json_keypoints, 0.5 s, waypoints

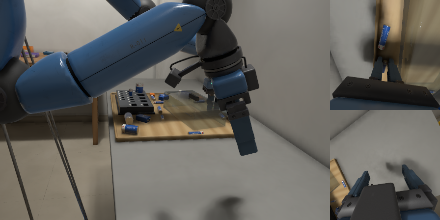R 472 -221 938, 41 -1 -91, -29 -95 -12, 94. L 651 298 801, 1 14 -99, -100 4 -1, 18. Base. Camera 224 -622 1121, 23 92 -32, 97 -22 7
{"right": {"points": [422.2, -220.0, 1047.3, 488.3, -166.9, 945.0, 455.6, -275.3, 931.2]}, "left": {"points": [649.6, 281.0, 919.9, 631.9, 298.3, 800.9, 670.0, 296.8, 801.2]}, "base": [0.0, 0.0, 0.000]}

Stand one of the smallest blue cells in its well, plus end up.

{"right": {"points": [422.2, -219.8, 1047.5, 488.3, -166.8, 945.3, 455.6, -275.1, 931.5]}, "left": {"points": [649.8, 281.1, 922.1, 641.1, 298.1, 803.2, 661.2, 297.3, 803.3]}, "base": [0.1, -0.1, 0.000]}
